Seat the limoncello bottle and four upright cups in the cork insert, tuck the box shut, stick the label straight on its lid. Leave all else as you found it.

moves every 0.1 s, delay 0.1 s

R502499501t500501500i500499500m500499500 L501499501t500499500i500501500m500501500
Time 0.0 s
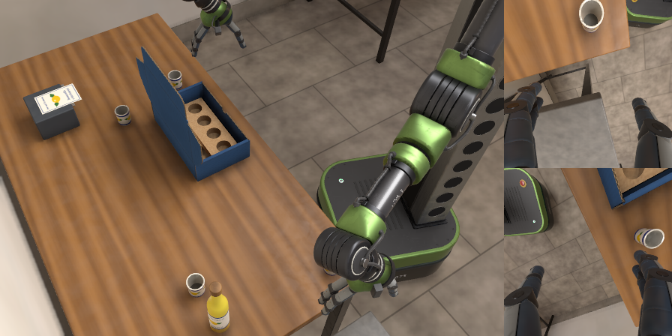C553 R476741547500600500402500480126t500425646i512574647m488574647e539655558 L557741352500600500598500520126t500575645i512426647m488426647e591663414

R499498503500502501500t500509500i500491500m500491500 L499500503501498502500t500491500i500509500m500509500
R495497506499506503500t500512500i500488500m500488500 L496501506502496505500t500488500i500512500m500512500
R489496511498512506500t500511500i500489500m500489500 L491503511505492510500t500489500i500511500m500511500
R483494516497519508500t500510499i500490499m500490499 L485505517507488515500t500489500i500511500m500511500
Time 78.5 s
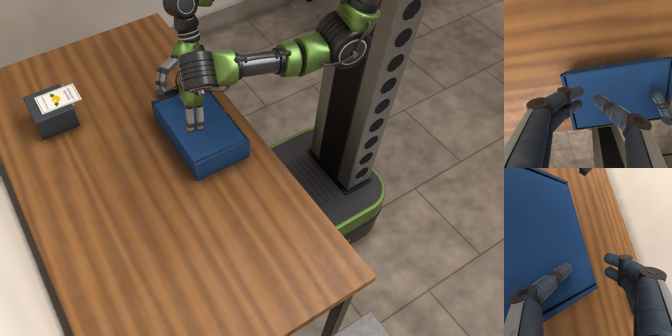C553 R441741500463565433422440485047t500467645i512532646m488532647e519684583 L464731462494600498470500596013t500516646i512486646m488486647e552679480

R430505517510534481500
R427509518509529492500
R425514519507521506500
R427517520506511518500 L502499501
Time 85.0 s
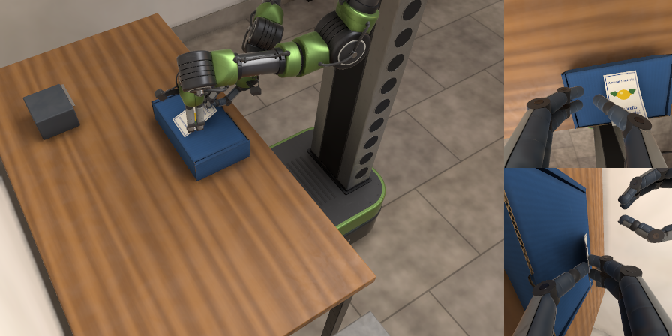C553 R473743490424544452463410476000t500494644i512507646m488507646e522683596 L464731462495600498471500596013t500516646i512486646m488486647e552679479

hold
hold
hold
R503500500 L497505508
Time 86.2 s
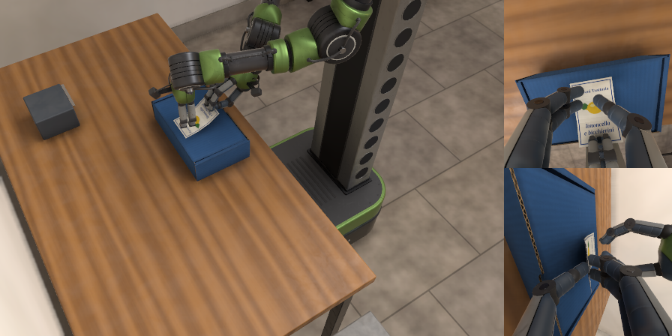C553 R474745490427549453459413473000t500494644i512507646m488507646e522683595 L456745478496600498471500596014t500516646i512486646m488486647e547678483

L500517503
R500501500501500499500 L501516501
L501514501
R501500500 L501510501
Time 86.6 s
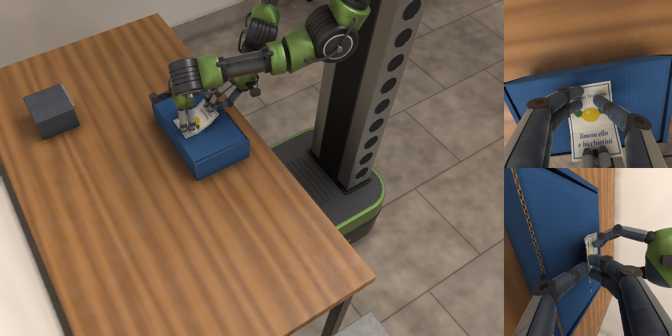C553 R474745490428551453457414472000t500494644i512507646m488507646e522683594 L456750479495600499471500596013t500516645i512486646m488486646e546677483

hold
hold
hold
Rt500506497i500495498m500495498 Lm500500501
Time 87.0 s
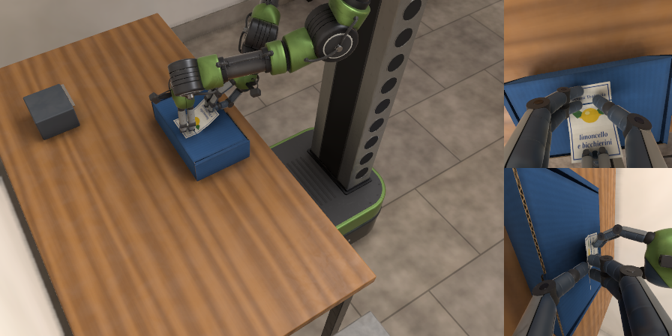C553 R474746490428551453457414472000t500494644i512507646m488507646e522683594 L456750479495600499471500596013t500515645i512485646m488485646e546677482

Rt500502499i500498499m500498499 Lt500502501i500499501
Rt500499500i500501500m500501500
Rt500498500i500502500m500502500
Rt500497500i500503500m500504500
Rt500496500i500505500m500505500 Lm500500502
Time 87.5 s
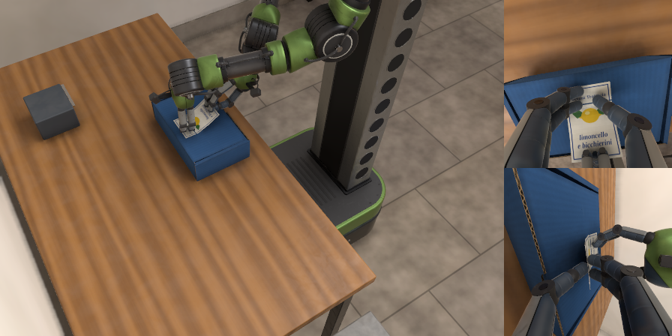C553 R474745490428551453457414472000t500492645i512508646m488508646e522683594 L456750479495600499471500596013t500515645i512486646m488485646e546677482

Rt500492500i500506500m500506500
Rt500491500 Lt500503502m500499502
Rt500492500m500503500 Li500498501
Rt500495501i500502501
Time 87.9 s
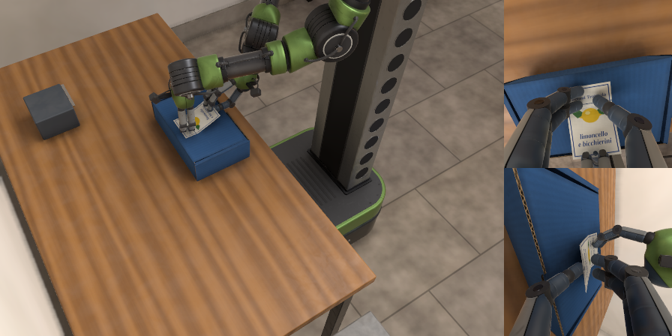C553 R474745490428551453457414472013t500483645i512514646m488514646e522683594 L456750479495600499471500596013t500516645i512486647m488485646e546677483

Rt500497501
R501499501t500499501
hold
Rt500501500 Li500498501
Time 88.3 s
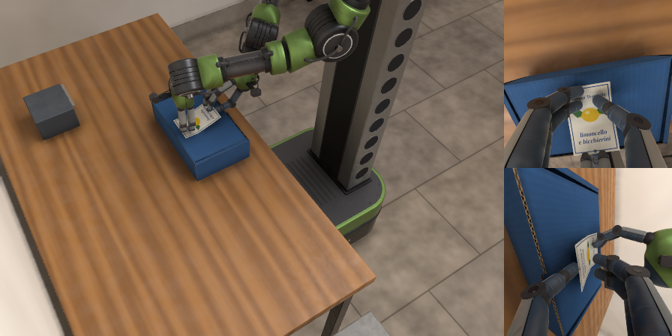C553 R474745490428551453457414472019t500479646i512516647m488515646e522683594 L456750479495600499471500596013t500515645i512486647m488485646e545677482

R501500501t500502500
Rt500503499 Lt500504501
Rt500503499 Li500497500
R501499501t500503499
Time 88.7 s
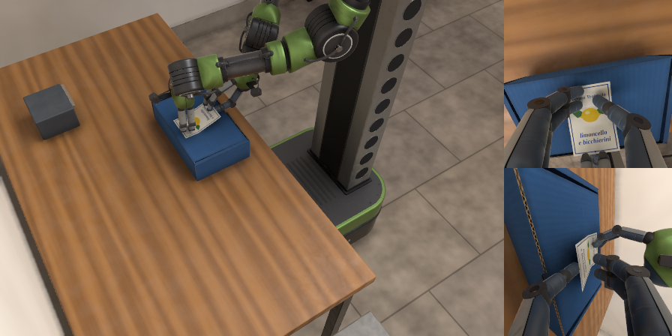C553 R475745490428551453457414472017t500481646i512516647m488515646e522683594 L456750479495600499471500596013t500515645i512486647m488485646e546677482

Lm500498502
Rt500502500 Li500498501
R502499501t500502500
Lt500504502
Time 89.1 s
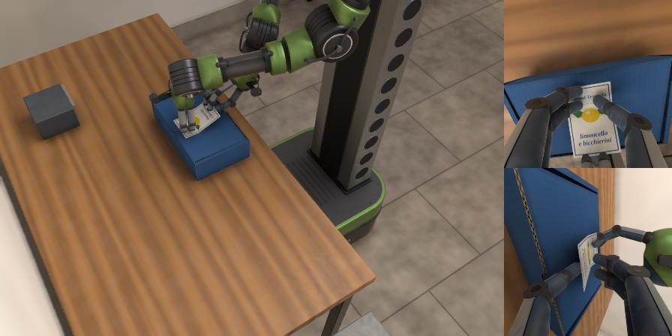C553 R475745490428551453457414472015t500483646i512516647m488515646e522683594 L456750479496600499471500596014t500516645i512484646m488486646e545677482

Rt500502499 Li500499501
R502500501 Lm500497503
hold
Rt500501499
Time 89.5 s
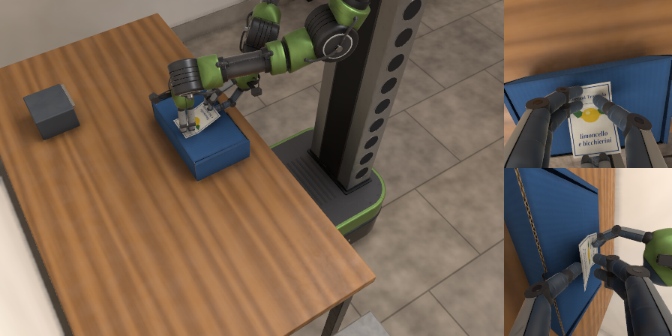C553 R475745490428551453457414472014t500484645i512516647m488515646e522683594 L456750479496600499471500596014t500516646i512484647m488486647e546677482

R502499502 Lm500496502
Li500499500
hold
R502499502t500501499 Li500500501m500495502
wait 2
R502500502 Li500501500
Lm500495502
R502499502
R502499502t500501500 Lt500505501m500494502
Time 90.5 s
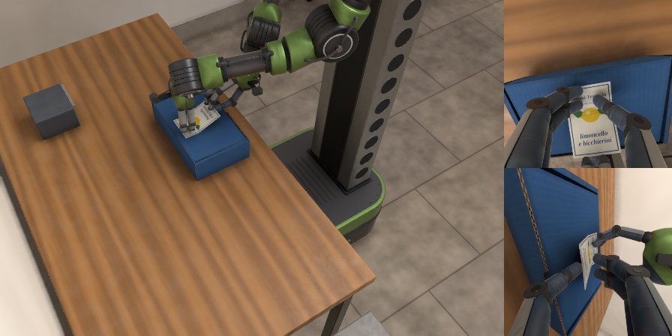C553 R475745490428551453457414472015t500483645i512516647m488515646e522683595 L456750479495600499471500596014t500516646i512484647m488486646e546677483

hold
R502500502
Li500501500
R501500501t500499500
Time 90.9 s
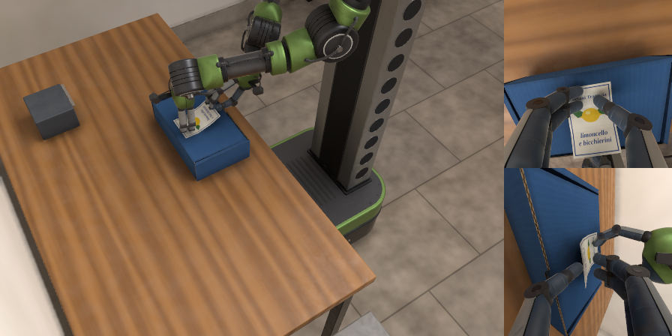C553 R476745491428551453457414472014t500484645i512516647m488515646e522683595 L456750479495600498471500596014t500516645i512485647m488486646e546677483

Rt500499500 Lm500493503
Lt500504502
hold
hold
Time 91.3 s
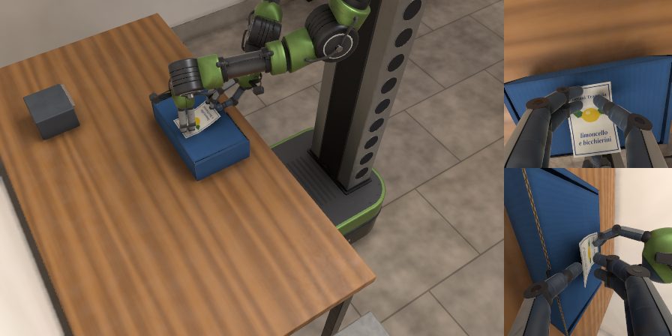C553 R476745491428551453457414472015t500483645i512516647m488515646e522683595 L456750479495600499471500596013t500516645i512485647m488485646e546677483

Li500502500m500493503
Lt500505502m500493503
R499500499
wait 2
Lm500492503
Li500499500
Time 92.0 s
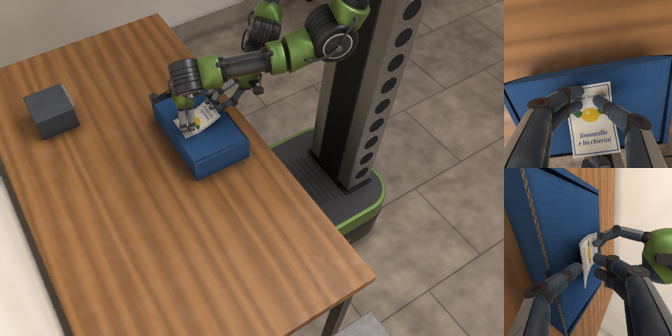C553 R476745491428551453457414472015t500483645i512516647m488515646e522683595 L456750479495600499471500596013t500515645i512486646m488485646e545677482

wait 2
R505499504 Lt500506503
R511497508 L502508501
R514495513 L502507505
R512493516 L503505510
R508489525 L508505514t500508502m500493503
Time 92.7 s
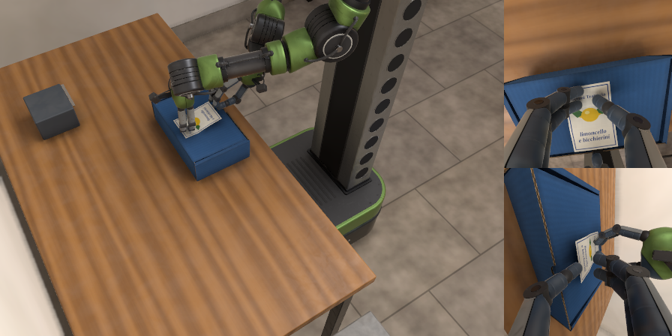C553 R479743493428551453457414472015t500483645i512516647m488515646e522682599 L456750480495600499471500596013t500515646i512485646m488483647e546677483

R504484534 L515506517
R502480542 L522507518m500499502
R501478544500500500500 L527507518t500502500m500501501
R500481538 L530508518m500503501
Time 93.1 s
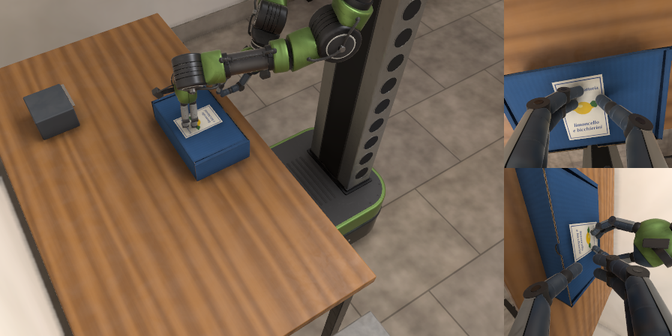C553 R480738505428552453457414472015t500483645i512516647m488515646e523679612 L459749484495600498471501596022t500521647i512485646m488478648e552679485

R500486528 L529508517t500499499m500503501
R500492515 L529508515t500498499m500503500
L528508513t500497499m500502500
L525507507m500501501
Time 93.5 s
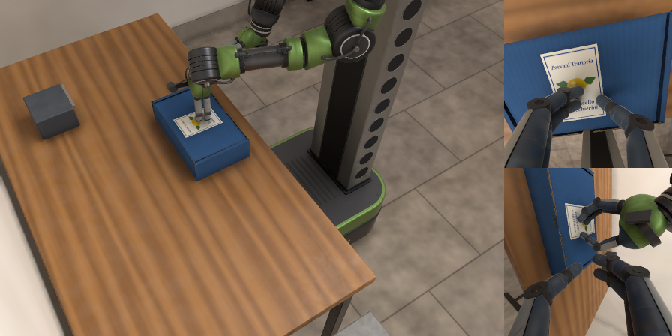C553 R480734514428552453456415472015t500483645i512516647m488515646e525677619 L467750490495600498471501596017t500519646i512485646m488484647e561682488

L521507499t500498500
L516506492
L511506487t500499500m500496502
R501500500 L501505484m500494502
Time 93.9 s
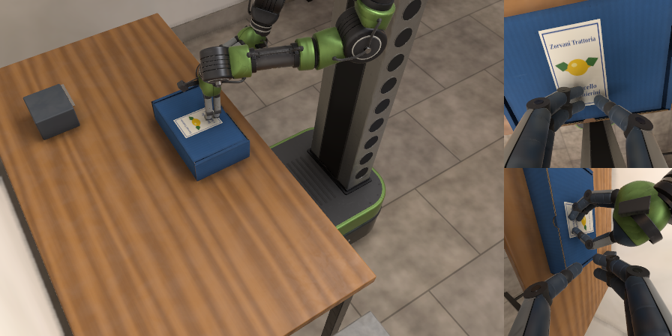C553 R480733514428552453457414472015t500483645i512516647m488515646e525677619 L473750490495600499471499596013t500517645i512485646m488490646e565683488

L490504481t500498500m500493502
L481504480m500492502
L476503481m500491502
L473503481t500499501m500491503
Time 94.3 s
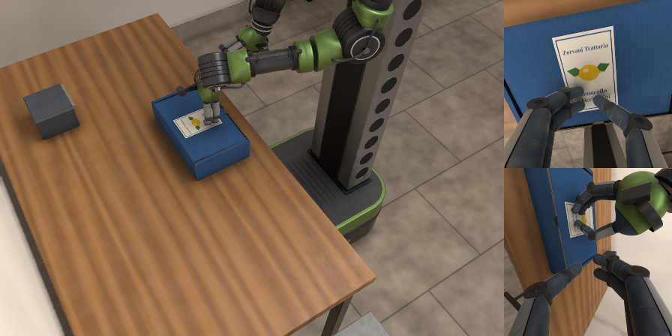C553 R481733514428552453457414472015t500483645i512516647m488515646e525676619 L470750485495600499471499596011t500516645i512486646m488488646e559681486

L473503482i500499501m500491503
L476503484
L480503486t500501501m500492503
L488503490t500502500
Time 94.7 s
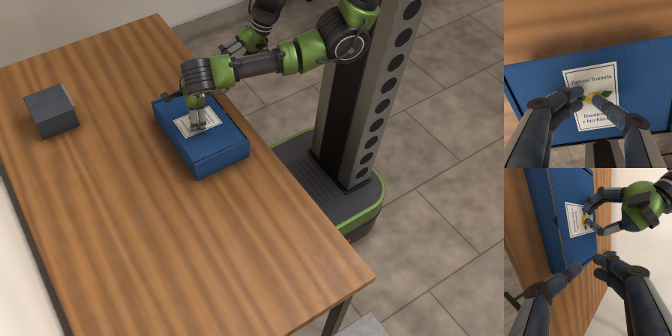C553 R480733514428552453457414472015t500483645i512516647m488515646e525676619 L461750479496600499471500596011t500514645i512486646m488485646e550679483

L494504494t500502500i500499500
Lt500503500
Lt500502501i500498500
Lt500502501m500492502
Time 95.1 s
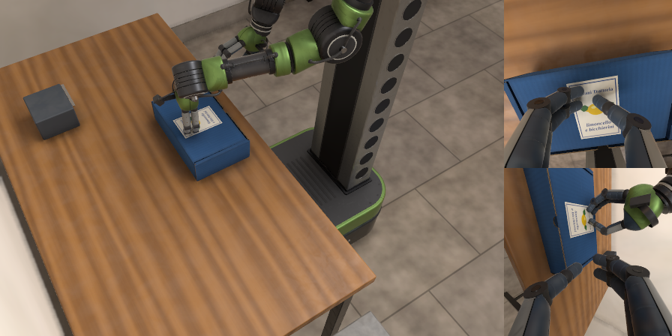C553 R480733514428552453457414472015t500483645i512516647m488515646e525676619 L459750478496600499471500596013t500515645i512485646m488485646e548678482

hold
R499497502t500492500i500508499m500509500 L500498499t500512501i500492500m500483502
R498493507t500485500i500515499m500515500 L501489499t500522500i500484500m500474501
R498488512i500514500 L509478497t500523499i500486500m500473500
R498485516m500509500 L523468493t500509499i500491500m500489499
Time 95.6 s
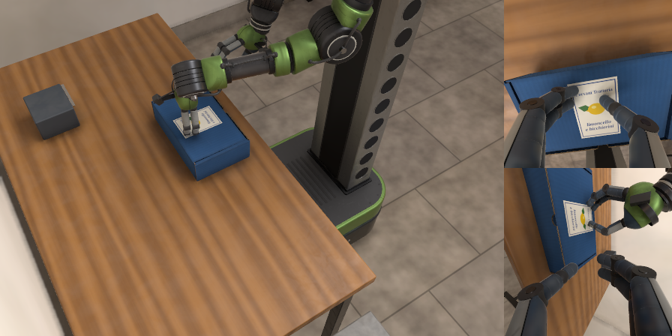C553 R479732516428552453456415472038t500471646i512527646m488527646e526676621 L459747477496600499471500596048t500533646i512473647m488464648e549679483

R499484516 L538465489t500499500m500504499
R499485516 L549467486t500495500m500509499
R499488512 L553470485m500508500
L553473484m500504500
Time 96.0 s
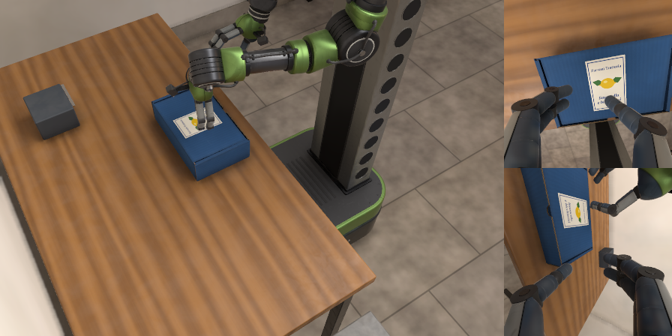C553 R479727521428552453456415472045t500468645i512530647m488530646e529673626 L473736473495600499471500596047t500533645i512469647m488467647e563682485

L546477486
L536482489
L524488493
hold
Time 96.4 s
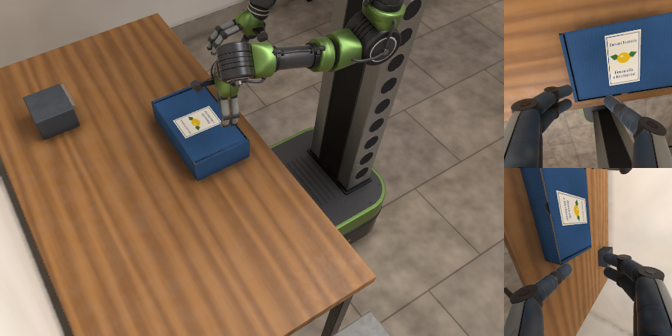C553 R478726522428552453456414472045t500468645i512530647m488530646e529673627 L486729469495600499471500596046t500532645i512469647m488469647e572683488

hold
L502499500
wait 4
R502499501
hold
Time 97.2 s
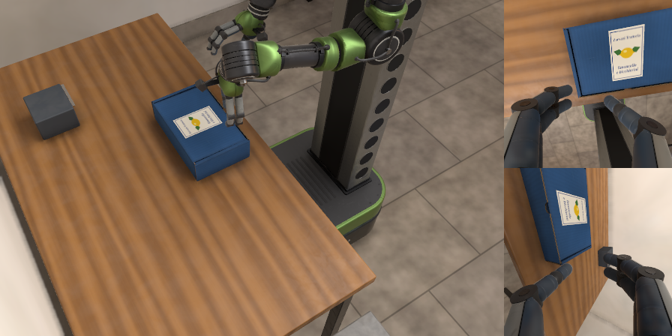C553 R478726522428552453457414472045t500468645i512530647m488530646e529673627 L487728469495600499471500596046t500532645i512469647m488469647e573683488

hold
hold
hold
hold
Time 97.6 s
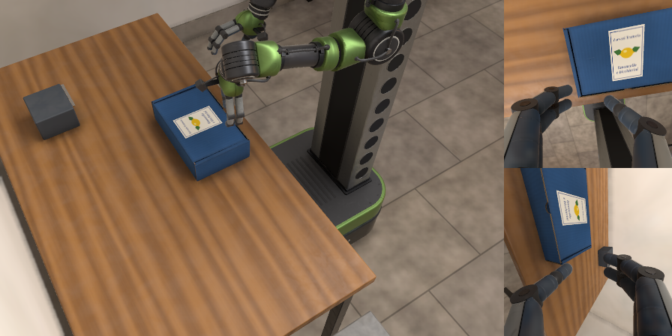C553 R479726522428552453457414472045t500468645i512530647m488530646e529673627 L487728469495600499471500596046t500532645i512469647m488469647e573683488

hold
hold
hold
hold
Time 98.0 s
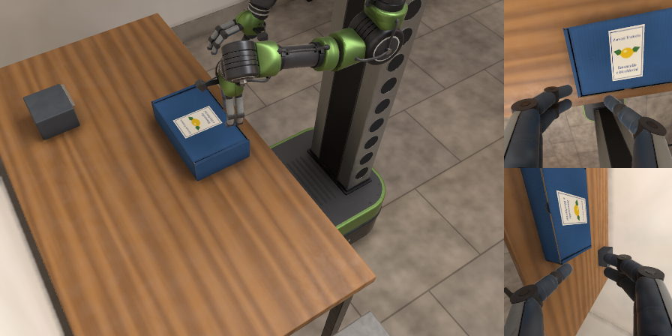C553 R479726522428552453457414472045t500468645i512530647m488530646e529673627 L487728469495600499471500596046t500532645i512469647m488469647e573683488

hold
hold
hold
hold
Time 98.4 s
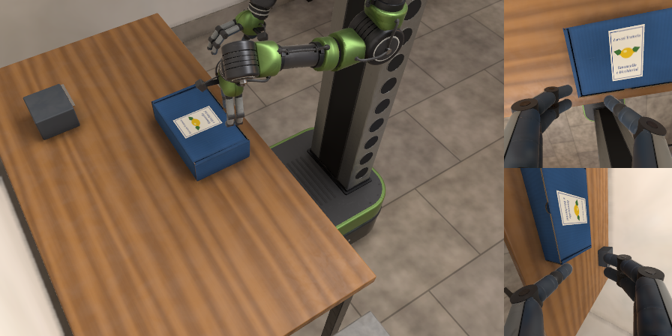C553 R479726522428552453457414472045t500468645i512530647m488530646e529673627 L487728469495600499471500596046t500532645i512469647m488469647e573683488

done
